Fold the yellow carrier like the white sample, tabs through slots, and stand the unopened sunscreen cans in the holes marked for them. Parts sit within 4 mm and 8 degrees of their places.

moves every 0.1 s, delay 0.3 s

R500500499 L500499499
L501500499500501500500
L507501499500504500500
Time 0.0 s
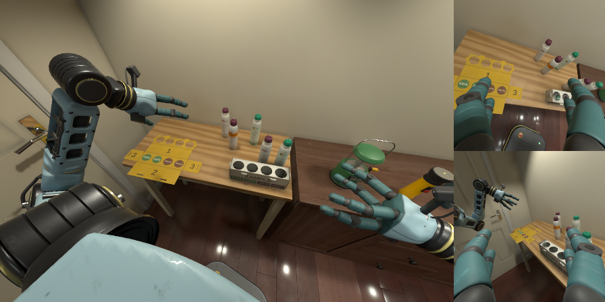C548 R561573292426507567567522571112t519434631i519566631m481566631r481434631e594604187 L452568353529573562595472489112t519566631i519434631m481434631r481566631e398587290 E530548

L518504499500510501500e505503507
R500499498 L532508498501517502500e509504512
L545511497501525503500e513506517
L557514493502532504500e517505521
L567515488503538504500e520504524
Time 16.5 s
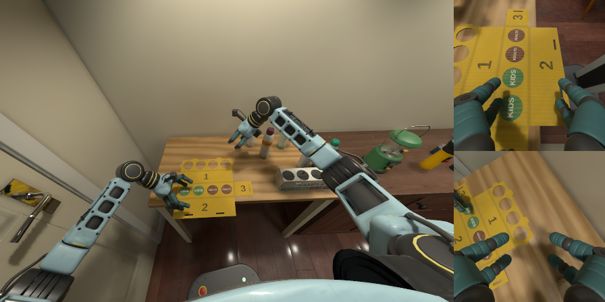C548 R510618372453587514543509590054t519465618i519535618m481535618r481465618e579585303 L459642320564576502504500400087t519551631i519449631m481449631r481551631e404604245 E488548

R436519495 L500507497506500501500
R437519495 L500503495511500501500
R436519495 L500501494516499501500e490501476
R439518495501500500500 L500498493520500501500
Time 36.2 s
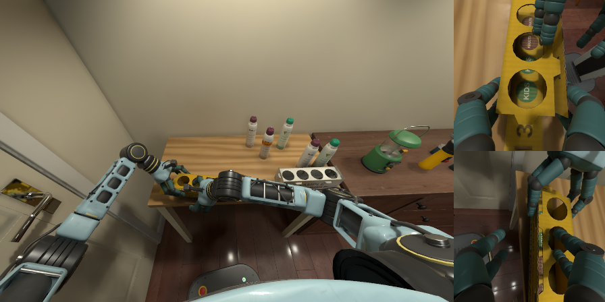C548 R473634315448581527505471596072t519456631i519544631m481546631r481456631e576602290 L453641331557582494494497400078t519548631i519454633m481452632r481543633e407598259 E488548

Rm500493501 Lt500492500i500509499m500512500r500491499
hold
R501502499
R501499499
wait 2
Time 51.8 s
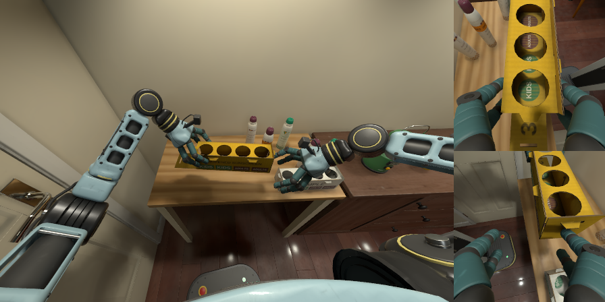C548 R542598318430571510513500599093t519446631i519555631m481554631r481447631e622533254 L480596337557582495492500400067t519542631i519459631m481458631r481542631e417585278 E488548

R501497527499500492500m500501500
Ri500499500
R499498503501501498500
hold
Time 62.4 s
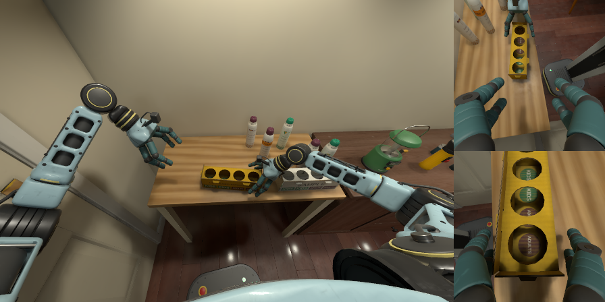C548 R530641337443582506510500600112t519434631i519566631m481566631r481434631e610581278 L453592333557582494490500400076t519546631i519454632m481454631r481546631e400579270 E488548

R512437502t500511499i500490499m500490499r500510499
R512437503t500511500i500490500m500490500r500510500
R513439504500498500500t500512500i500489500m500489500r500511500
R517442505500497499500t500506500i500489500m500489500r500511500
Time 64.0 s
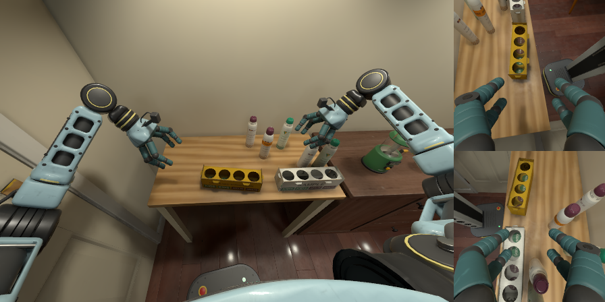C548 R575594354446584495491500600059t519462631i519537631m481537631r481463631e614565282 L453592333557582494490500400076t519546631i519454632m481454631r481546631e400579270 E488548

R536512512500496497500
R518506505
hold
hold
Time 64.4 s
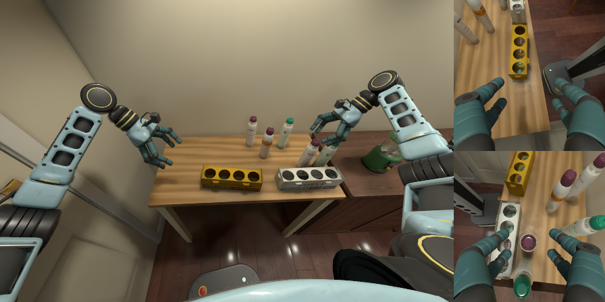C548 R594599361447585492484499599060t519462631i519538631m481538631r481462631e608566290 L453592333557582494490500400076t519546631i519454632m481454631r481546631e399579270 E488548

hold
hold
R490515495
R481531491
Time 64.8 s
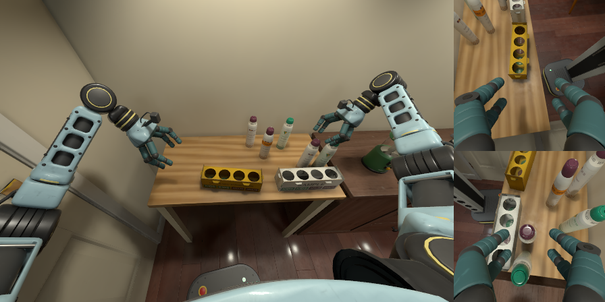C548 R597600362449585491483500599060t519462631i519538631m481538631r481462631e605564294 L453592333557582494490500400076t519546631i519454632m481454631r481546631e400579270 E488548

R475540489
R475539490i500499500r500501500e506515487
R481530493t500506500i500490499m500491499r500510499e503509492
R487520496t500503500i500497500m500497500r500503500
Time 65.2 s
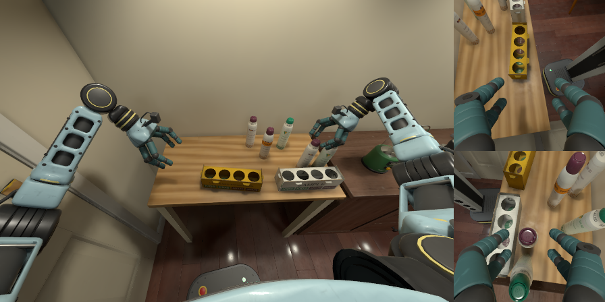C548 R594607361449586491483500599060t519462631i519538631m481538631r481462631e607567291 L453592333557582494490500401076t519546631i519454632m481454631r481546631e400579270 E488548

R493510497t500509499i500487498m500487498r500513498
Rt500499500i500502500m500501500r500498500
hold
Rt500504501i500496501m500501501r500499501
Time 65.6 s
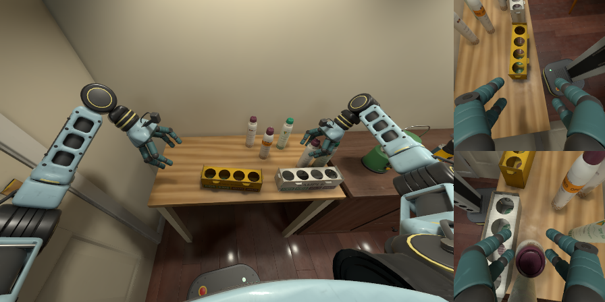C548 R588617359449586491483500599051t519466631i519533631m481534631r481467631e608571288 L453592333557582494490500401076t519546631i519454632m481454631r481546631e400579270 E488548

Rt500509500i500495500r500500501
R499499499t500510500i500495500m500500501r500500501
Rt500505500i500495500m500501500r500499500
Rt500502499i500495499m500494499r500506499
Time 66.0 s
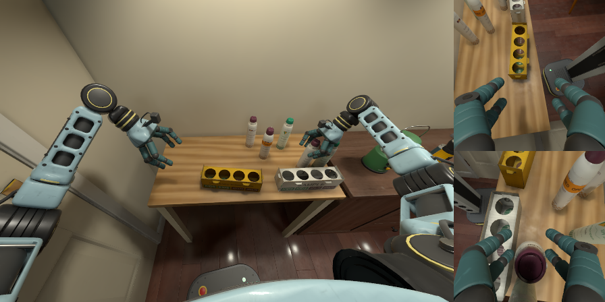C548 R587618359449586491483500599046t519468631i519531631m481533631r481467631e609571287 L453592333557582494490500400076t519546631i519454632m481454631r481546631e400579270 E488548

Rt500509498i500483496m500481496r500519496
Rt500501500i500498500m500495500r500505500
Rt500502500i500497500m500495499r500505499
Rt500506498i500490497m500482496r500517496
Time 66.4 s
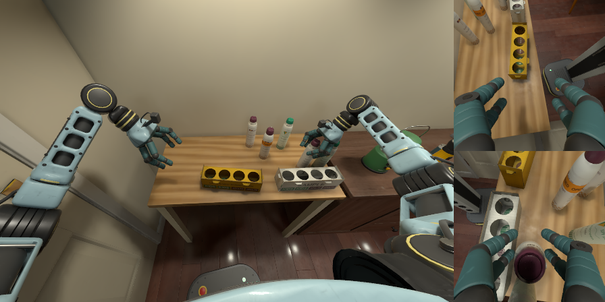C548 R587618359449586491483500599033t519476631i519525631m481531631r481469631e608571287 L453592333557582494490500400076t519546631i519454632m481454631r481546631e400579270 E488548

Rt500515494i500478490m500471490r500528490
Rt500512496i500482493m500475492r500525492
Rt500492503i500512504m500494500r500506500
Rm500493500r500507500
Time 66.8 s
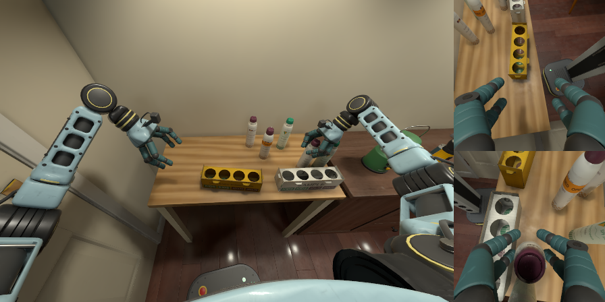C548 R587618359449586491483500599017t519482629i519515629m481529631r481471631e608571287 L453592333557582494490500400076t519546631i519454632m481454631r481546631e400579270 E488548

Rt500488504m500492500r500508500
Rm500490499r500510499
Rm500489499r500511499
Rm500488498r500512498
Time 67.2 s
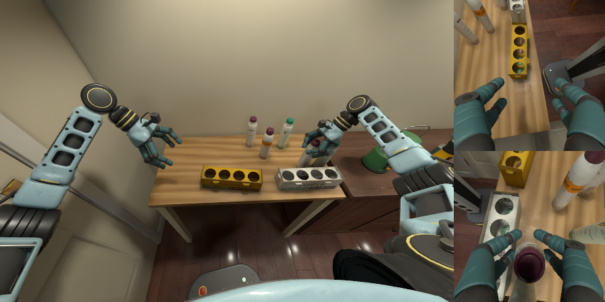C548 R587618359449586491483500599022t519479631i519518630m481529632r481471632e608571287 L453592333557582494490500400076t519546631i519454632m481454631r481546631e400579270 E488548

R499493498i500501500m500487498r500513498
R499480498m500486497r500514498
R495469499500501500500m500485497r500515497
R487464500500502500500m500484496r500516496
R473465502499503500500m500483496r500517496
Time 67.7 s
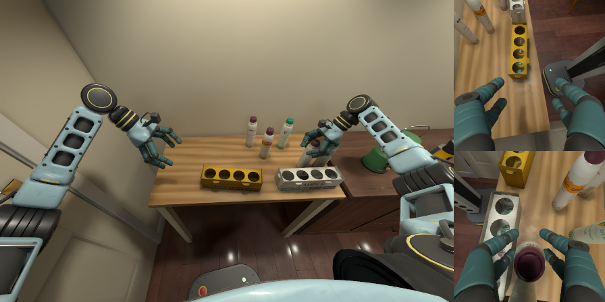C548 R587617359449586491483500599030t519477631i519523631m481529632r481471632e609571287 L453592333557582494490500400076t519546631i519454632m481454631r481546631e400579270 E488548

R459468504498503500500m500482495r500517495
R448471506498504500500m500481495r500518495
R441473507498505500500m500480494r500519494
R439474507498505501500m500479494r500520494
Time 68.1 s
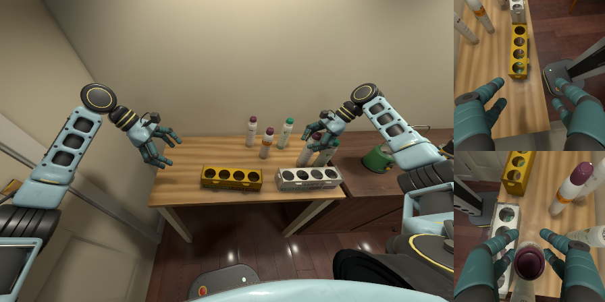C548 R583607360449586492485501599030t519477631i519523631m481529632r481471633e609569288 L453592333557582494490500400076t519546631i519454632m481454631r481546631e399579270 E488548

R438475506498505501500m500478493r500521493
R437479505497505501500m500477493r500522493
R436485503496505500500
R435491500495505500500m500476492r500523492
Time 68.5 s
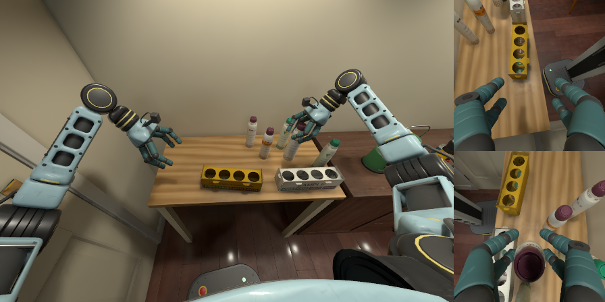C548 R564597362449586492490503599030t519477631i519524631m481529632r481471632e604570293 L453592333557582494490500400076t519546631i519454632m481454631r481546631e400579270 E488548

R434496498495505500500m500475492r500524492e470502520
R435499495494505501500m500474491r500525492
R438500490494506501500m500473491r500526491
R444502480493506501500m500473490r500527491
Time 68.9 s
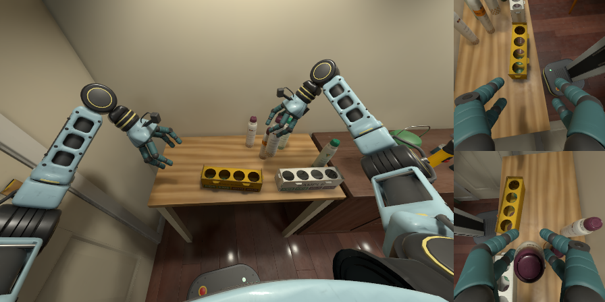C548 R542592364449585491496508600030t519477631i519524631m481528632r481471632e594571301 L453592333557582494490500400076t519546631i519454632m481454631r481546631e400579270 E488548

R453503468492506500500m500472490r500528490
R465509461492505500500m500471489
R477516459492504500500r500529489
R487517468494503501500m500470488r500530489
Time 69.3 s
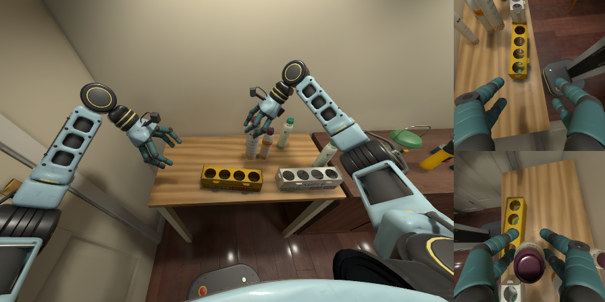C548 R521592361448584488503516599030t519477631i519524631m481528632r481471632e586572306 L453592333557582494490500400076t519546631i519454632m481454631r481546631e400579270 E488548

R495512480m500469488r500531488
Rm500469487r500532488
Rm500468487r500532487
Rm500467486r500533487
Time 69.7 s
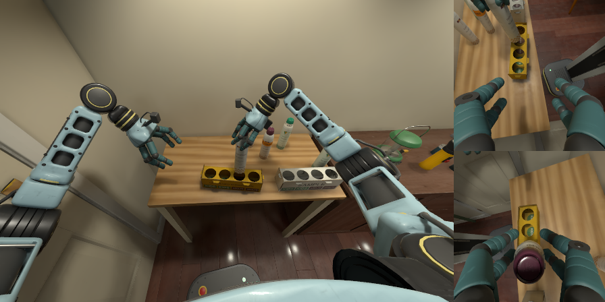C548 R510597349447583484508524597030t519477631i519524631m481528632r481471632e586578303 L453592333557582494490500401076t519546631i519454632m481454631r481546631e400579270 E488548

Rr500534486
Rm500466486r500535486
R501500499m500465485r500535485
R502504499r500536485
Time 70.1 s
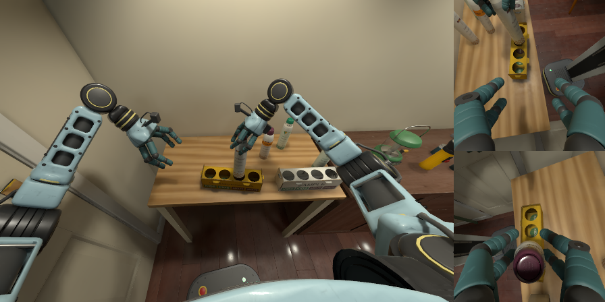C548 R510598347446583483509526596030t519477631i519524631m481528632r481472632e587579302 L453592333557582494490500400076t519546631i519454632m481454631r481546631e400579270 E488548

R503508499m500464484r500537484
R503509500
R502507502m500463483r500538483
R501505500502500499500m500462483r500539483
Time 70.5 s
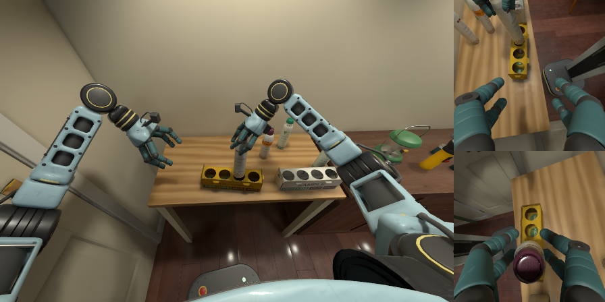C548 R510599347446583483508526596030t519477631i519524631m481528632r481472632e587579302 L453592333557582494490500400076t519546631i519454632m481454631r481546631e400579270 E488548

R500506496505500499500r500539482
R498512486511500499500m500461482r500540482
R497519477517500498500
R497527475518500498500r500541481
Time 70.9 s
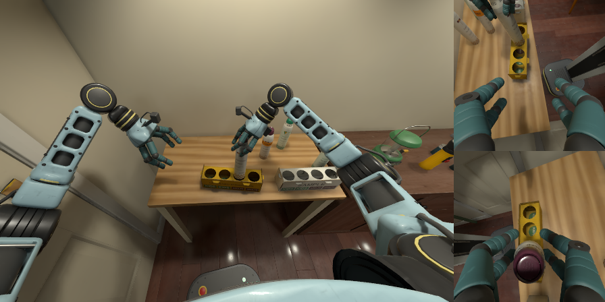C548 R511602348446583483508525596030t519477631i519524631m481528632r481472632e587580301 L453592333557582494490500400076t519546631i519454632m481454631r481546631e400579270 E488548

R497532480516500499500m500460482
R497529488510499500500m500460481r500542481
R498522495m500459481
R499512498
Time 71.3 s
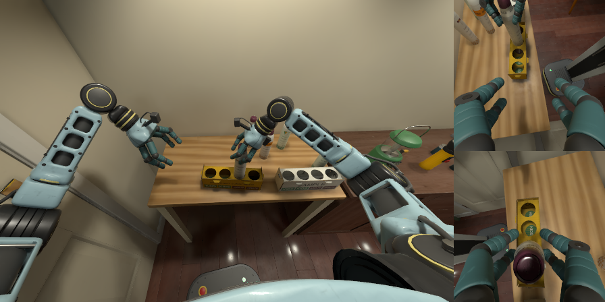C548 R510608342448586497509509599030t519477631i519524631m481528632r481472632e594583295 L453592333557582494490500401076t519546631i519454632m481454631r481546631e400579270 E488548

hold
hold
hold
hold
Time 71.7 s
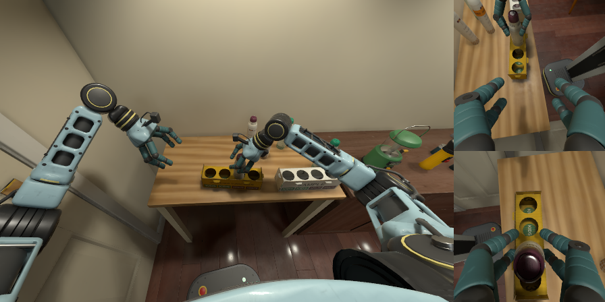C548 R509617340448585504508500600030t519477631i519524631m481528632r481472632e597586291 L453592333557582494490500400076t519546631i519454632m481454631r481546631e400579270 E488548

Rt500493500i500507500m500464484r500536484
Rt500481500i500518500m500475490r500525490
Rt500478500i500522500m500481493r500519493
Rm500484494r500516494
R501500499m500487496r500513496
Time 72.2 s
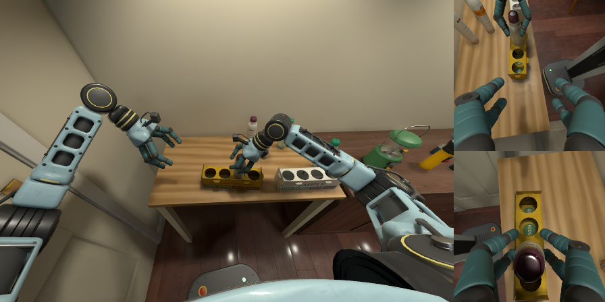C548 R509617340448586504508500600032t519476631i519524631m481528632r481472632e597586291 L453592333557582494490500400076t519546631i519454632m481454631r481546631e400579270 E488548

Rm500490497r500510497
Rm500493498r500507498
Rm500496499r500504499
Rm500499500r500501500
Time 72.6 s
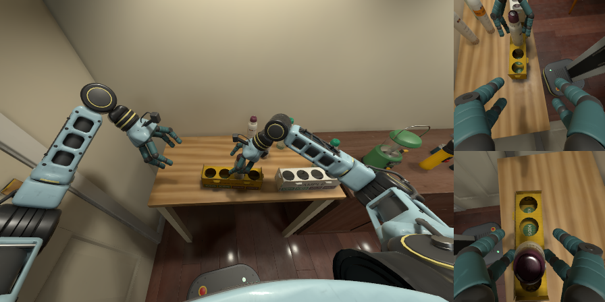C548 R509617340448586504508500600073t519455631i519544632m481529631r481471631e597586291 L453592333557582494490500400076t519546631i519454632m481454631r481546631e400579270 E488548

Rm500502500r500497500
Rm500505501r500494501
Rm500508501r500492501
Rm500511501r500488501
Rm500511500r500489500
Rm500509500r500491500
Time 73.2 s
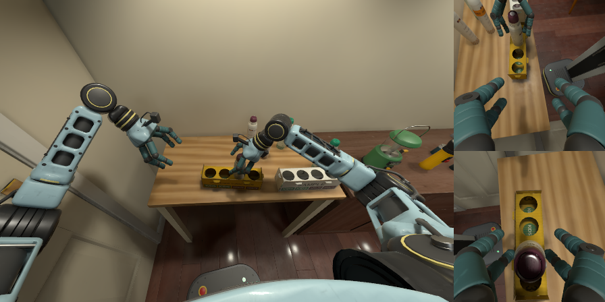C548 R509617340448586504508500600076t519454631i519546631m481532631r481467631e597586291 L453592333557582494490500400076t519546631i519454632m481454631r481546631e400579270 E488548

hold
R500497499
R500487499e500494505
R501474499
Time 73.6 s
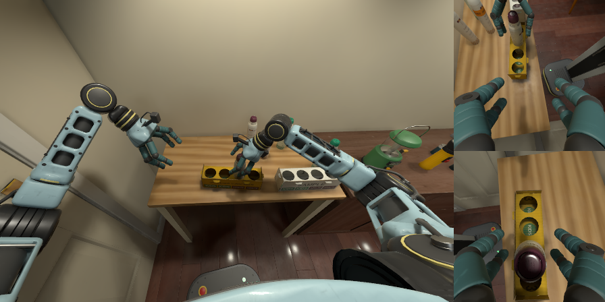C548 R509617340448586504508500600076t519454631i519546631m481544631r481456631e597586291 L453592333557582494490500400076t519546631i519454632m481454631r481546631e400579270 E488548

R505460498
R510451501500501500500t500505500i500496500m500496500r500504500
R518455513500504500500
R525465527500507500500t500505500
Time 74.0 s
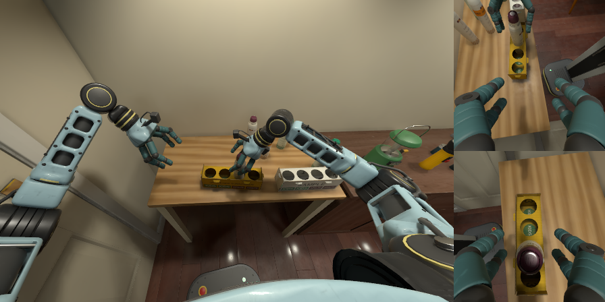C548 R510611340448586504508500600076t519454631i519546631m481545631r481455631e597584292 L453592333557582494490500400076t519546631i519454632m481454631r481546631e400579270 E488548

R533477536500509500500t500505500i500496500m500496500r500504500
R540484538500511500500i500496500m500496500r500504500
R545487536500512500500t500501500i500499500m500499500r500501500
R546489535501513499500t500507499i500490499m500490499r500510499
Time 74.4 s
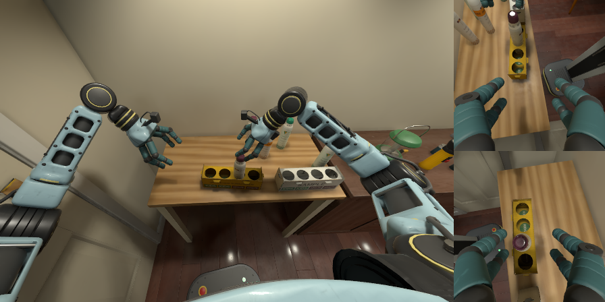C548 R516597346449586507514500599067t519459631i519543631m481542631r481458631e598578295 L453592333557582494490500400076t519546631i519454632m481454631r481546631e400579270 E488548

R544491536501513499500t500501500i500498500m500498500r500502500
R538494538501513499500t500506499i500491499m500491499r500509499
R526500542500513500500t500497500i500502500m500503500r500498500
R514506547500513500500
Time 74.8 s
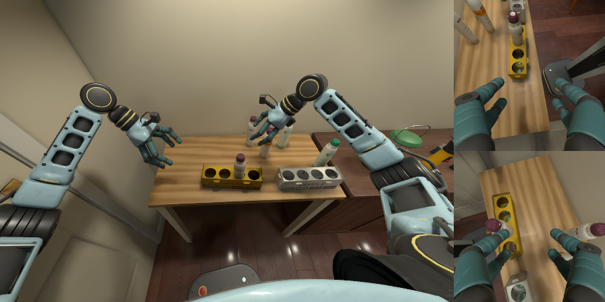C548 R532593359450586514528500596057t519464631i519537631m481537631r481463631e601574294 L453592333557582494490500400076t519546631i519454632m481454631r481546631e400579270 E488548

R502513551501513500500m500504500r500496500
R494516554501513499500
R490517555501514499500
R489516552501513499500
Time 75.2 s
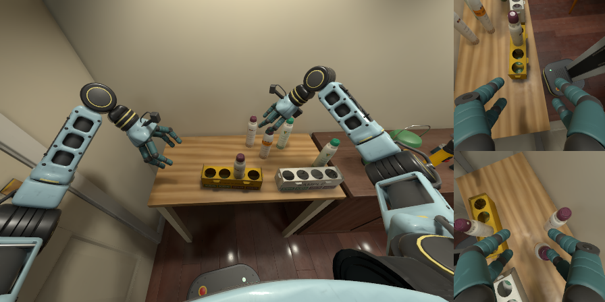C548 R540593375452585521542501591057t519463631i519537631m481537631r481464631e598573297 L453592333557582494490500400076t519546631i519454632m481454631r481546631e400579270 E488548

R492511536502509499500
R495506518502505499500
hold
R499500499501501499500 L501499498
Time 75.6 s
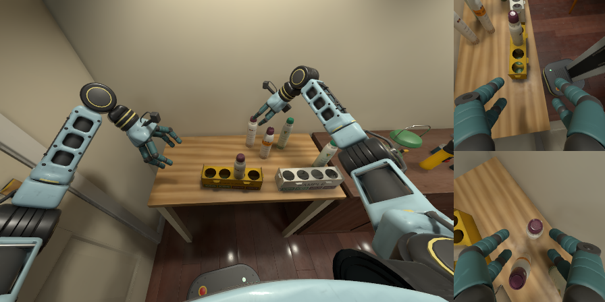C548 R538599394456586527555502584059t519462631i519538631m481538631r481463631e585571306 L453592333557582494490500400076t519546631i519454632m481454631r481546631e400579270 E488548

hold
hold
R491515502
R482530506
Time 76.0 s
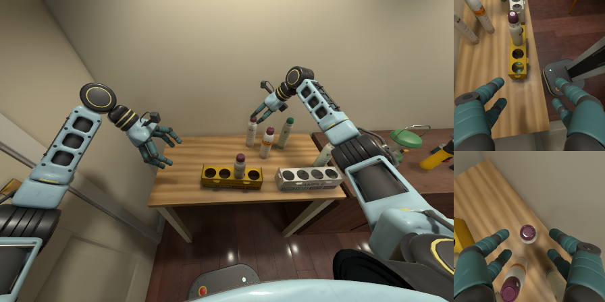C548 R538600397458586529557500582059t519462631i519538631m481538631r481462631e581570308 L453592333557582494490500400076t519546631i519454632m481454631r481546631e400579270 E488548

R478540509
R479540510t500501500i500499500m500499500r500501500
R484530508t500506500i500491499m500491499r500509499
R489520504t500503500i500497500m500497500r500502500
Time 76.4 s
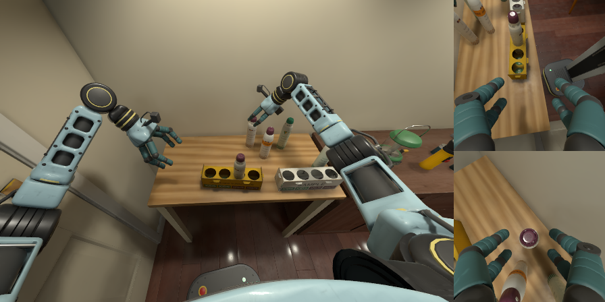C548 R534606398458586529557500582059t519462631i519538631m481538631r481462631e579571309 L454592333557582494490500400076t519546631i519454632m481454631r481546631e400579270 E488548

R495509501t500508500i500488499m500488499r500512499
Rt500499500i500502500m500502500r500498500
hold
Rt500505500i500496500m500501500r500499500
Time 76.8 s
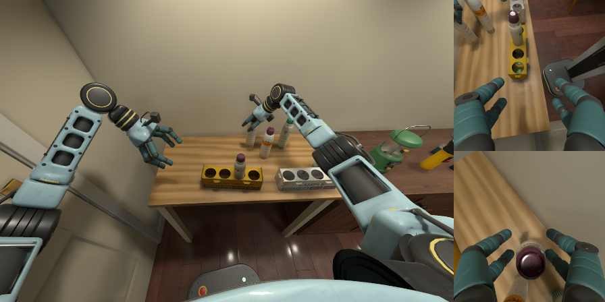C548 R529617401458586529557500582051t519466631i519533631m481533631r481467631e571573310 L454592333557582494490500400076t519546631i519454632m481454631r481546631e400579270 E488548

Rt500507500i500495500m500500501r500500501
Rt500510500i500495500m500500501r500500501
Rt500505500i500495500m500501500
Rt500504500i500496500r500499500
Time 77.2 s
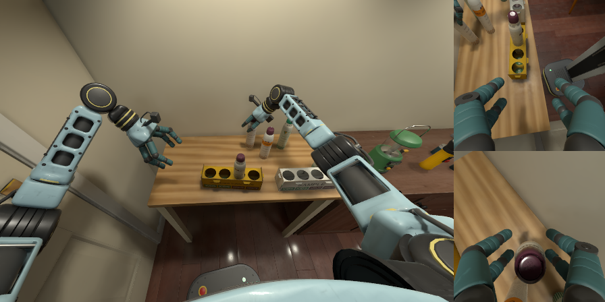C548 R529617402458586529557500582046t519469631i519531631m481533631r481467631e570573311 L454592333557582494490500400076t519546631i519454632m481454631r481546631e400579270 E488548

Rt500501500i500497500m500496499r500504499
Rt500509498i500487497m500483497r500516497
Rt500500501i500498500m500495500r500505500
Rt500500501m500499500r500501500
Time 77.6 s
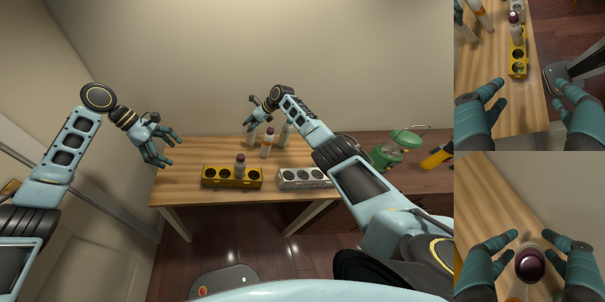C548 R529617402458586529557500582033t519476631i519526631m481534631r481467631e571573311 L454592333557582494490500400076t519546631i519454632m481454631r481546631e400579270 E488548

Rt500505499i500492498m500487498r500513498
Rt500514495i500481493m500476493r500524493
Rt500513495m500477494r500523493
Rt500492501i500509502m500493500r500506500
